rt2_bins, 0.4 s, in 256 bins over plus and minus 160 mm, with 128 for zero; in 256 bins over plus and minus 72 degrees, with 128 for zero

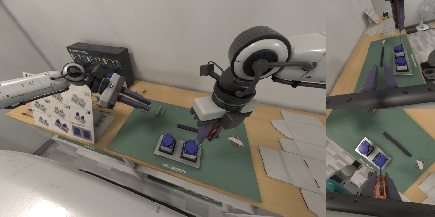R 346 -52 223, 0 0 -100, 51 -86 0, 25. L 431 187 216, 26 -79 -55, -96 -19 -19, 20. Base. Camera 145 25 545, 64 21 -74, 31 -95 0

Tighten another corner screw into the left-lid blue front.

0 128 128 128 129 128 219 255 128 128 128 128 128 128 215 128 128 128
